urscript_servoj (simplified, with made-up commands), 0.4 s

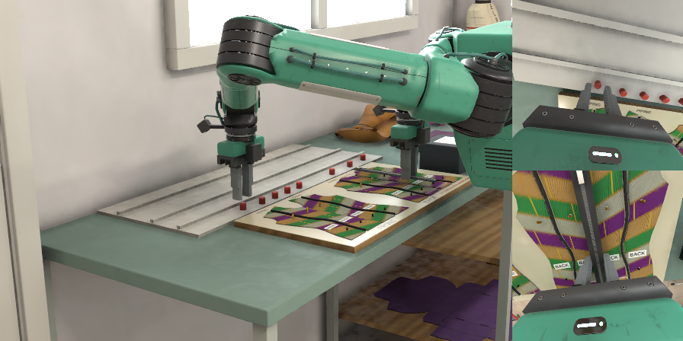R joints 90 43 -101 141 -98 83 -77, 346 -141 43, 0 0 -100, -9 -100 0, 23. L joints 108 35 -121 99 101 -68 52, 603 192 47, 0 1 -100, -9 -100 -1, 24. Torso joints 503. Base. Camera -311 1580 532, 52 -82 -25, -85 -53 -2
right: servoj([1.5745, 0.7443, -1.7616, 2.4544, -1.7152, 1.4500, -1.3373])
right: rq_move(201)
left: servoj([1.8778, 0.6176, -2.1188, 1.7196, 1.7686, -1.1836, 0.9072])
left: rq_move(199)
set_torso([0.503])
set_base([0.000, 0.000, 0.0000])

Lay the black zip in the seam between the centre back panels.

right: servoj([1.5829, 0.7382, -1.7943, 2.4523, -1.7311, 1.4278, -1.3400])
right: rq_move(213)
left: servoj([1.8840, 0.6190, -2.1160, 1.7208, 1.7737, -1.1898, 0.9056])
set_torso([0.498])
set_base([0.000, 0.000, 0.0001])
